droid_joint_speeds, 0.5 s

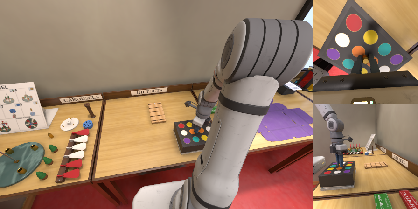R joints 23 15 133 -1 33 -67, 400 -146 99, -1 -1 -100, 72 -70 0, 19. Torso joints 489. Base. Camera 5 139 705, 71 -10 -69, -14 -99 0

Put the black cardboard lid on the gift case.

[0.00, 0.03, 0.01, 0.00, -0.04, 0.00, 1.00, 0.000, 0.000, 0.000, 0.000]
